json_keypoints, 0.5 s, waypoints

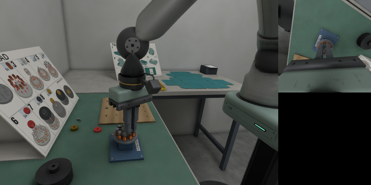R 550 101 888, 0 1 -100, 86 52 0, 9. Base. Camera 588 476 1133, -14 -93 -35, -99 14 4
{"arm": {"points": [550.3, 100.0, 1007.9, 538.0, 93.2, 887.9, 562.9, 108.3, 888.0]}, "base": [0.0, 0.0, 0.000]}

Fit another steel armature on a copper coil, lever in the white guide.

{"arm": {"points": [550.2, 99.9, 1002.7, 539.2, 93.9, 882.6, 561.5, 107.4, 882.7]}}
